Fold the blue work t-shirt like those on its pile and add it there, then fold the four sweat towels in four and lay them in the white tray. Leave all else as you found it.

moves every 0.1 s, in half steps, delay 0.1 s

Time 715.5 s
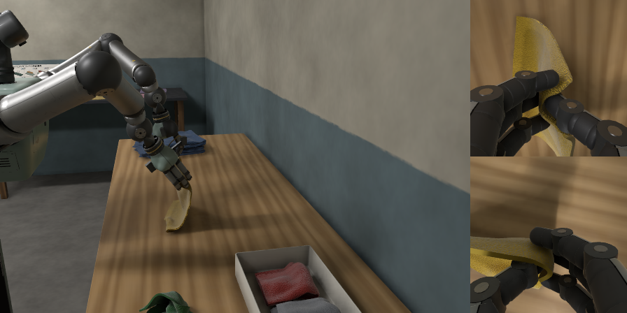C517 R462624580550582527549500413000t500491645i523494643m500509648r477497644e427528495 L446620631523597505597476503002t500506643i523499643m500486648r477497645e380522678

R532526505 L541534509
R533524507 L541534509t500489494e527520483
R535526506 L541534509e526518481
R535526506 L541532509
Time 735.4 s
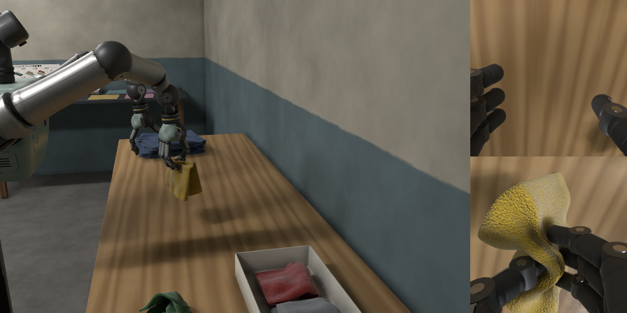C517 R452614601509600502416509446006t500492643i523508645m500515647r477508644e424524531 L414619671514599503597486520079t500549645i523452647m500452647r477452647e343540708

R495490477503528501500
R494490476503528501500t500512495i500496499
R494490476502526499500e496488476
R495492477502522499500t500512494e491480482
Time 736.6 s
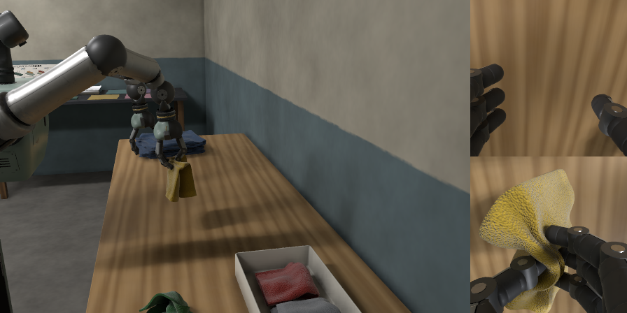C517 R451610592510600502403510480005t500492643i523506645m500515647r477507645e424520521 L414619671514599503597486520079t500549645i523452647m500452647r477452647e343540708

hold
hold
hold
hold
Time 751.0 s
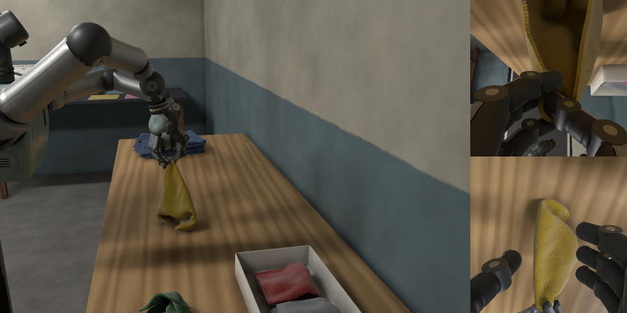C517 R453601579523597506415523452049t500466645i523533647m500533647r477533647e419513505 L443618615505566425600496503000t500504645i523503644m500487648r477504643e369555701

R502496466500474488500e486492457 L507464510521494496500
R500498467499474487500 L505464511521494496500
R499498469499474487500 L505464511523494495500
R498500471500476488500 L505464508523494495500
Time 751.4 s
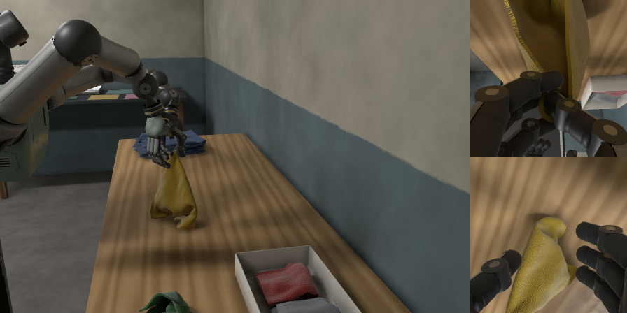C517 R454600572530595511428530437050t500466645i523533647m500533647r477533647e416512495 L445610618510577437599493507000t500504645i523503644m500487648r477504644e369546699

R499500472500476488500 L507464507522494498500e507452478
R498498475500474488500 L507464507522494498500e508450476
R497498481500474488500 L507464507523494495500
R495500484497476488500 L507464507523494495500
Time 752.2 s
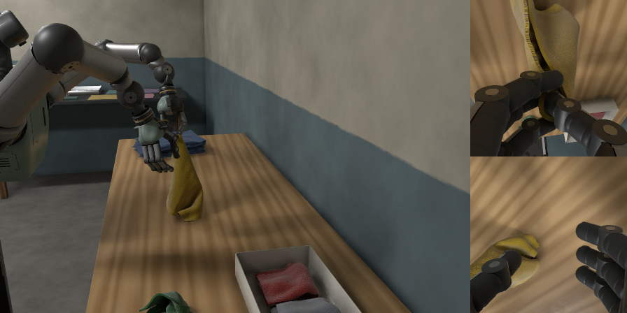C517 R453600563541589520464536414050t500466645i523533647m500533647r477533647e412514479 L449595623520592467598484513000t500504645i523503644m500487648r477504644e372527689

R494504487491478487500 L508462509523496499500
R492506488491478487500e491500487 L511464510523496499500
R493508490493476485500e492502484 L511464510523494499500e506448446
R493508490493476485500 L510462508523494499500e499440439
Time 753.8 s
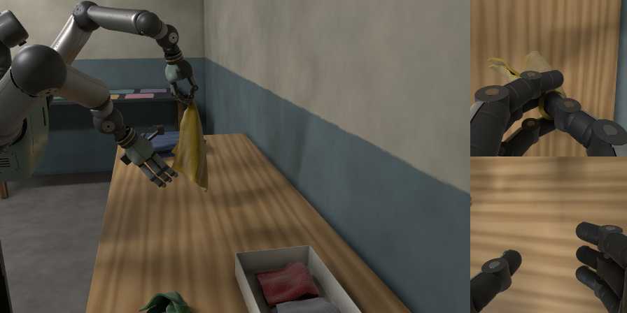C517 R451607556557574535537515408050t500466645i523533647m500533647r477533647e408524463 L459565632522592532595473512000t500504645i523503644m500487648r477504644e375495639

L498496501
R498500501500500500500
hold
hold
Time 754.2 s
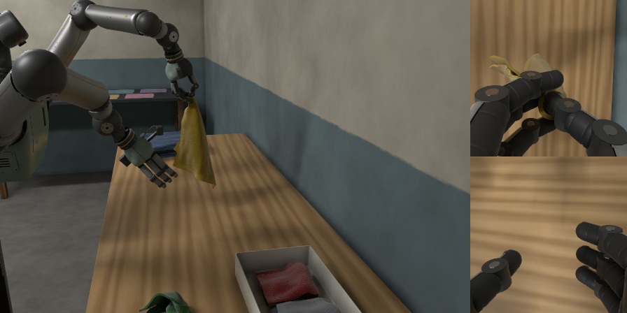C517 R450607556557574535539514409050t500466645i523533647m500533647r477533647e409525462 L460563632523591535595472512000t500504645i523503644m500487648r477504644e374494636

hold
hold
L497500502
hold
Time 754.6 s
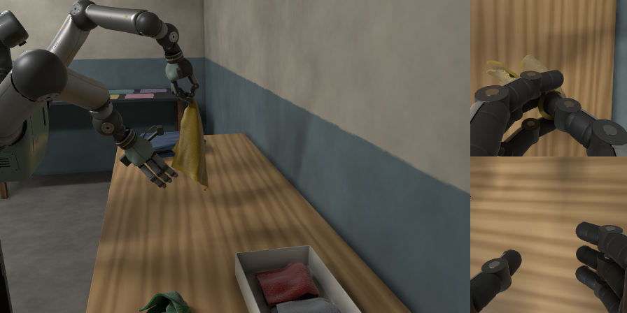C517 R450607556557574535539514409050t500466645i523533647m500533647r477533647e409525462 L460563632523591534595472512000t500504645i523503644m500487648r477504644e374494636

hold
hold
hold
hold
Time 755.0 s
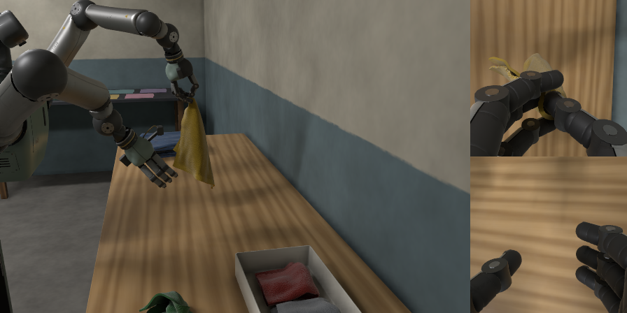C517 R450607556557574535539514409050t500466645i523533647m500533647r477533647e409525462 L460563632523591534595472512000t500504645i523503644m500487648r477504644e374494636

hold
hold
hold
hold
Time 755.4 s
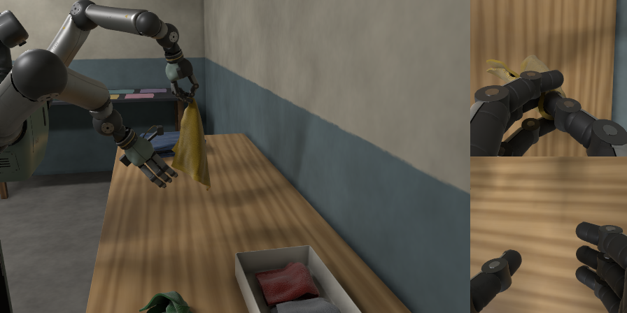C517 R450607556557574535539514409050t500466645i523533647m500533647r477533647e409525462 L460563632523591534595472512000t500504645i523503644m500487648r477504644e374494636

hold
hold
hold
hold
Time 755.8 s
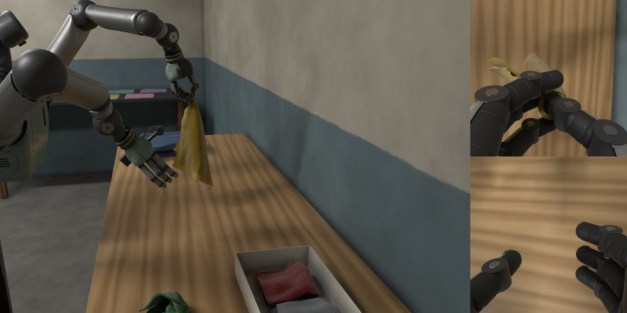C517 R450607556557574535539514409050t500466645i523533647m500533647r477533647e409525462 L460563632523591534595472512000t500504645i523503644m500487648r477504644e374494636

hold
hold
hold
hold
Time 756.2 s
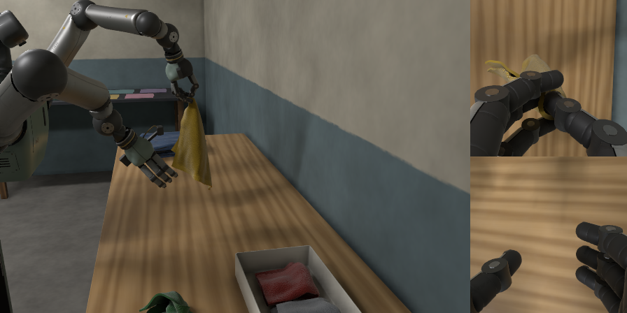C517 R450607556557574535539514409050t500466645i523533647m500533647r477533647e409525462 L460563632523591534595472512000t500504645i523503644m500487648r477504644e374494636

hold
hold
hold
hold
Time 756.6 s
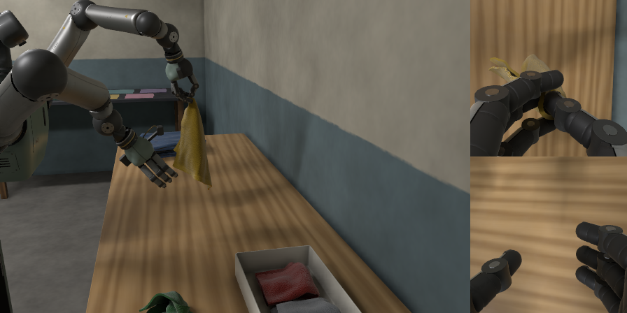C517 R450607556557574535539514409050t500466645i523533647m500533647r477533647e409525462 L460563632523591534595472512000t500504645i523503644m500487648r477504644e374494636

hold
hold
hold
hold
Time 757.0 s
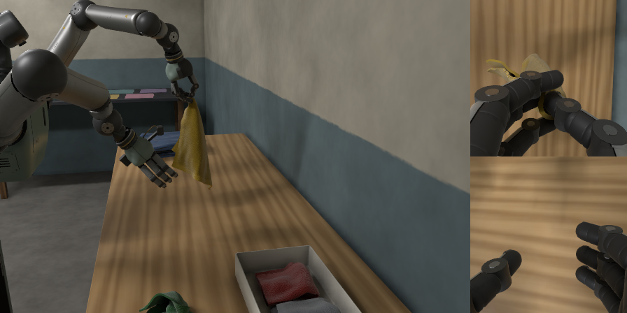C517 R450607556557574535539514409050t500466645i523533647m500533647r477533647e409525462 L460563632523591534595472512000t500504645i523503644m500487648r477504644e374494636

hold
hold
hold
hold
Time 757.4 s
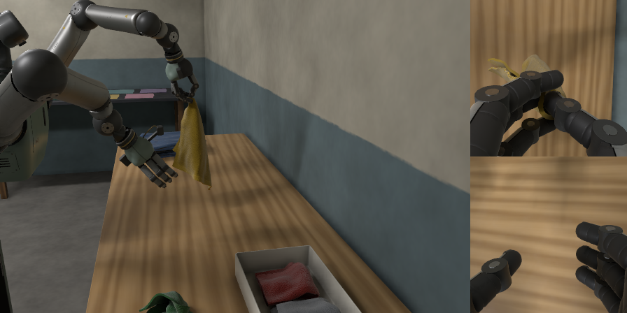C517 R450607556557574535539514409050t500466645i523533647m500533647r477533647e409525462 L460563632523591534595472512000t500504645i523503644m500487648r477504644e374494636

hold
hold
hold
hold
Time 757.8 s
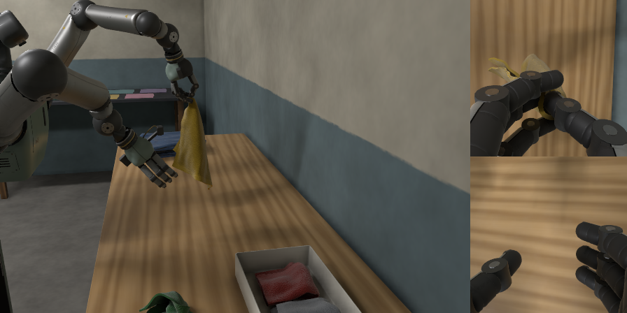C517 R450607556557574535539514409050t500466645i523533647m500533647r477533647e409525462 L460563632523591534595472512000t500504645i523503644m500487648r477504644e374494636

hold
hold
hold
hold
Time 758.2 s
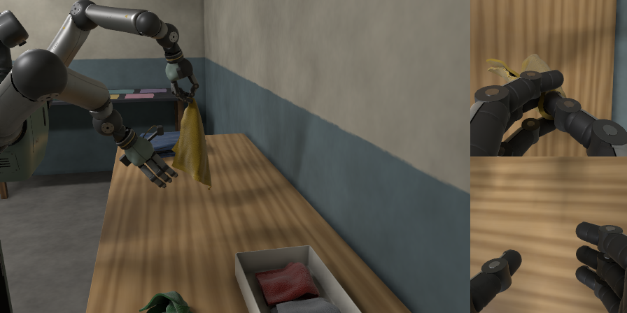C517 R450607556557574535539514409050t500466645i523533647m500533647r477533647e409525462 L460563632523591534595472512000t500504645i523503644m500487648r477504644e374494636

hold
hold
hold
hold
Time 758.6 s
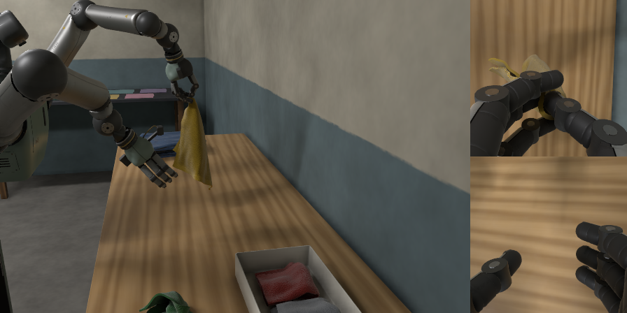C517 R450607556557574535539514409050t500466645i523533647m500533647r477533647e409525462 L460563632523591534595472512000t500504645i523503644m500487648r477504644e374494636

hold
hold
hold
hold
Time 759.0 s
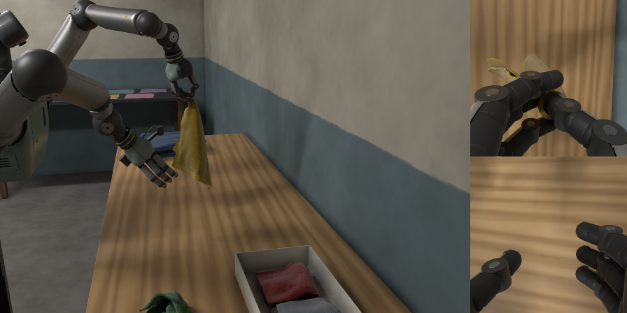C517 R450607556557574535539514409050t500466645i523533647m500533647r477533647e409525462 L460563632523591534595472512000t500504645i523503644m500487648r477504644e374494636

hold
hold
hold
hold
hold
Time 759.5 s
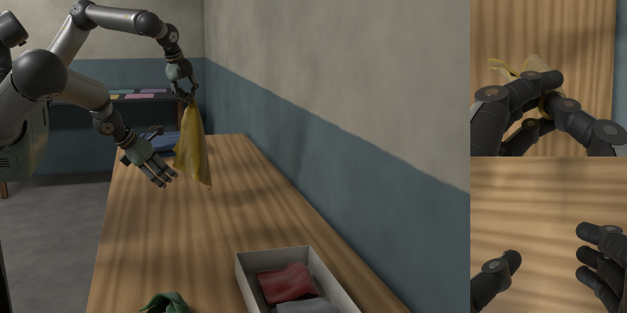C517 R450607556557574535539514409050t500466645i523533647m500533647r477533647e409525462 L460563632523591534595472512000t500504645i523503644m500487648r477504644e374494636

hold
hold
hold
hold
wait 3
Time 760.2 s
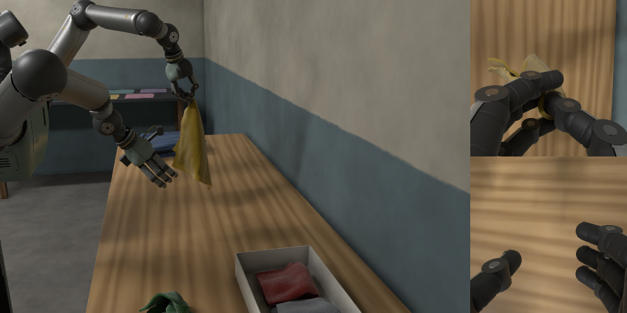C517 R450607556557574535539514409050t500466645i523533647m500533647r477533647e409525462 L460563632523591534595472512000t500504645i523503644m500487648r477504644e374494636

hold
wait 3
R493498504t500501500i500498500m500499500r500498500 L497500499499498498500
R490500511499500498500t500505500i500495500m500495500r500495500 L497500499499494498500
R488500518500498496500t500504500i500498500m500498500r500497500 L498498501498490497500
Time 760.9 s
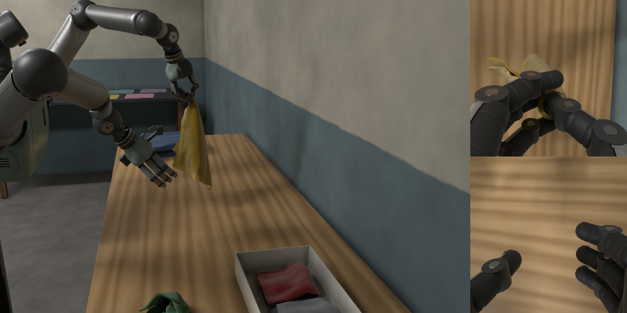C517 R450607556557574535538514409049t500466645i523532647m500533647r477532647e409525462 L460563632523591534595471513000t500504645i523503644m500487648r477504644e374494636

R485500521t500501500i500499500 L498498501497488495500
R487500520t500502500i500498500m500498500r500499500 L498498501497490495500
R488500518499500498500t500506499i500496499m500496499r500496499e516498525 L498498501498492497500
R485502521499498498500t500501500i500498500m500499500r500499500e536542515 L500498500498492497500
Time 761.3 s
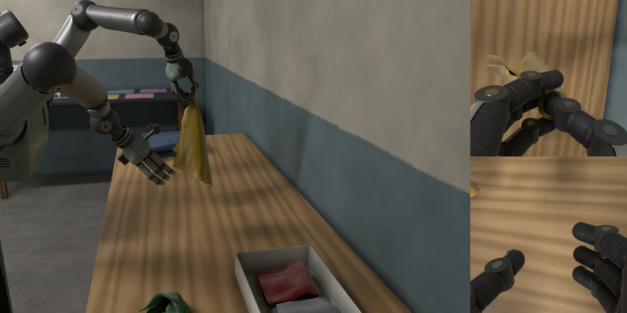C517 R448607561558573536540513409043t500469645i523529647m500530647r477529647e412522468 L460563632523591534593469521000t500504645i523503644m500487648r477504644e374495637

R487502520501498497500t500503500i500498500m500498500r500498500e554594503 L499498498498492497500e499498491
R491502515500500496500t500499500i500501500m500500501r500501500e563620512 L499498498498488497500
R490500521500500496500e559606536 L499498498497484495500e497496488
R485498536501500494500i500501500e546556556 L500498500495482492500
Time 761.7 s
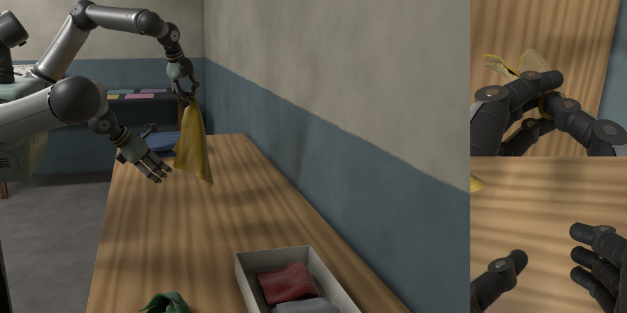C517 R445608565559572536541512409039t500471645i523528647m500528647r477528647e422539471 L460563632522591534590467530000t500504645i523503644m500487648r477504644e374495635

R481498544500498493500e530498569 L498496501495478492500
R478498547500498493500m500500499e519464573 L498496501493476490500
R481500548500498493500e512452578 L499498498493474490500
R483500547498498494500e506448579 L500496500493474490500e502500492
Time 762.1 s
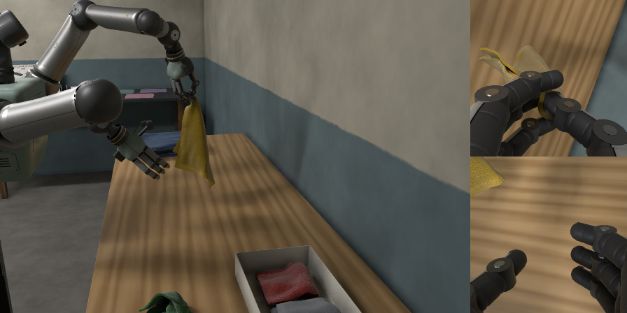C517 R442607574562569537542510410040t500471644i523528647m500528647r477528647e429542484 L461562632523591534581463545000t500504645i523503644m500487648r477503644e375494635

R484500546498498494500e500448577 L501496497493476490500
R486500545e494450575 L499494498493476490500e501498490
R486500545500498496500e487452573 L500496500495476492500
R491500544498498494500e483454573 L502496499495476492500
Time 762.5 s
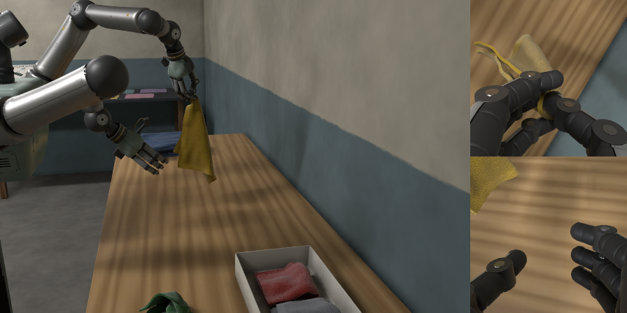C517 R439607584564567537543507410040t500471644i523528647m500528646r477528647e429531501 L461561631522591534568460562000t500504645i523503644m500486648r477503644e374494633

R494502547497498492500e481458574 L501498497493474490500
R498500549498500494500e477462572 L501496497493474490500e501500494
R501500549498500494500e475466564 L499496498493476490500e497496488
R503500548498498494500e473468561 L499496498493476490500
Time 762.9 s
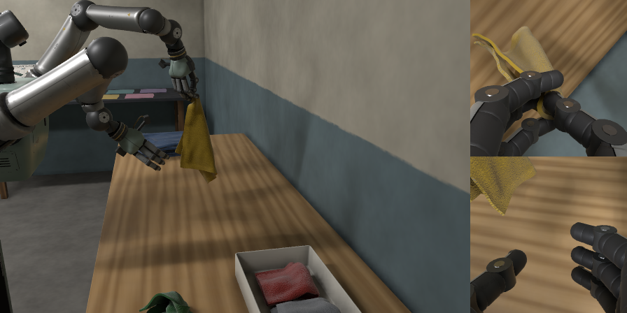C517 R439607595567565536544504410040t500471644i523528647m500528646r477528647e425521518 L462561631522591534552460575000t500504645i523503644m500486648r477503644e375495632

R505500544498498494500e473472553 L499496498495478492500
R506502539e473476546 L502498499496480493500
R506502532498500497500e482488535 L501498497497484495500
R506500524e492500524 L500496496497488495500
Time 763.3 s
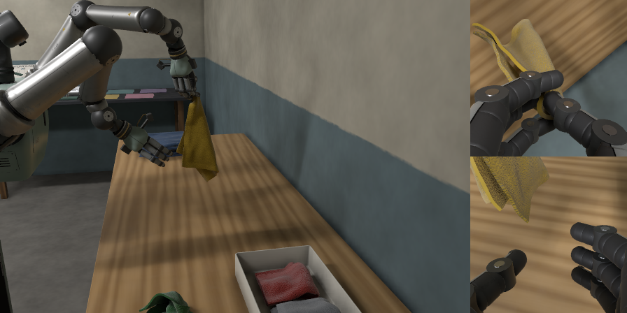C517 R440608604569562536545501411040t500471644i523528647m500528646r477528647e419515530 L463560631522591534537460584000t500504645i523503644m500486648r477503644e376495631

R505500518499500498500 L498498497497490495500
R501500513 L497498499498492497500
R500500507501498497500
hold
